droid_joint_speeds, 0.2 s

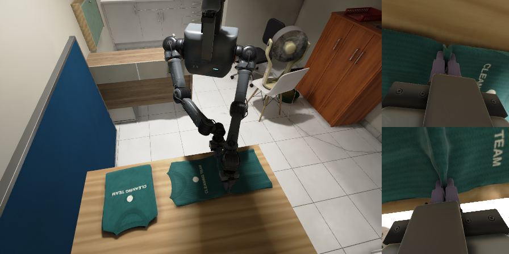R joints 48 -19 -47 44 -60 -68 84, 517 174 843, 20 9 -98, 42 -91 0, 8. L joints 45 1 -6 46 10 -79 19, 706 261 843, 21 10 -97, 42 -91 0, 9. Torso joints 444. Base. Camera 1181 156 1838, -65 -15 -75, -24 97 1

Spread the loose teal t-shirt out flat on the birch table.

[0.00, -0.01, 0.07, 0.05, -0.09, -0.07, 0.05, 0.95, -0.02, 0.01, -0.02, 0.09, -0.04, -0.08, 0.04, 0.94, 0.095, 0.000, 0.000, 0.00]
